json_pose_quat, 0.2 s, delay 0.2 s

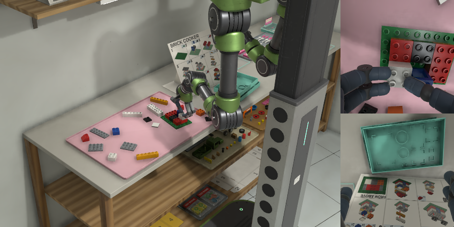R 464 -400 997, 0 0 -100, -9 100 0, 126, tips 0 -75 146, 12 74 147, -12 74 147. L 413 59 828, 3 -1 -100, 99 -17 3, 16, tips 0 17 128, 12 -16 129, -12 -16 130. Base. Camera -833 1528 2034, 57 -63 -53, -74 -68 1
{"right": {"position": [0.464, -0.400, 0.997], "rotation": [0.002, 0.045, -0.999, 0.001], "gripper": 0.126, "thumb": [0.000, -0.075, 0.146], "index": [0.012, 0.074, 0.147], "middle": [-0.012, 0.074, 0.147]}, "left": {"position": [0.413, 0.059, 0.828], "rotation": [0.011, 0.765, 0.644, 0.007], "gripper": 0.016, "thumb": [0.000, 0.017, 0.128], "index": [0.012, -0.016, 0.129], "middle": [-0.012, -0.016, 0.130]}, "base": [0.000, 0.000, 0.000]}

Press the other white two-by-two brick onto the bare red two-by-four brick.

{"right": {"position": [0.463, -0.400, 0.997], "rotation": [0.001, 0.044, -0.999, 0.001]}, "left": {"position": [0.413, 0.062, 0.849], "rotation": [0.019, 0.756, 0.654, 0.012], "gripper": 0.018, "thumb": [0.000, 0.018, 0.129], "index": [0.012, -0.017, 0.130], "middle": [-0.012, -0.017, 0.130]}}
